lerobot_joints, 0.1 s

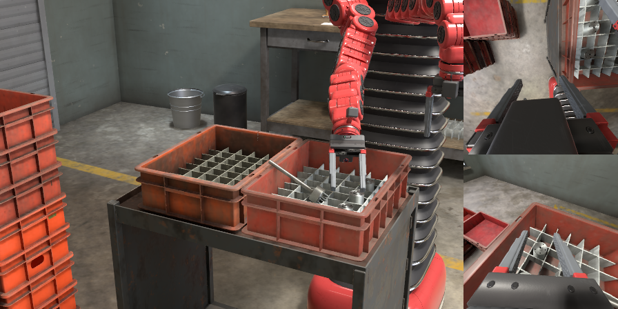R joints -54 20 20 5 -147 9 -16, 831 128 924, 80 33 -51, 38 -92 0, 54. L joints -37 33 33 2 -10 -35 -32, 646 301 1017, 0 0 -100, 0 -100 0, 80. Torso joints 717. Camera 2069 532 1493, -81 -46 -36, -49 87 -2
{"right_j1.pos": -54.1, "right_j2.pos": 19.8, "right_j3.pos": 20.4, "right_j4.pos": 4.5, "right_j5.pos": -147.0, "right_j6.pos": 8.5, "right_j7.pos": -15.9, "right_grip.pos": 68, "left_j1.pos": -36.7, "left_j2.pos": 33.5, "left_j3.pos": 33.1, "left_j4.pos": 2.5, "left_j5.pos": -9.8, "left_j6.pos": -34.7, "left_j7.pos": -31.7, "left_grip.pos": 100, "t1.pos": 717.1}

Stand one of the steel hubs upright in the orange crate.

{"right_j1.pos": -49.0, "right_j2.pos": 20.7, "right_j3.pos": 16.8, "right_j4.pos": 2.3, "right_j5.pos": -142.7, "right_j6.pos": 6.1, "right_j7.pos": -24.8, "right_grip.pos": 68, "left_j1.pos": -36.6, "left_j2.pos": 33.5, "left_j3.pos": 33.1, "left_j4.pos": 2.5, "left_j5.pos": -9.8, "left_j6.pos": -34.7, "left_j7.pos": -31.7, "left_grip.pos": 100, "t1.pos": 716.8}
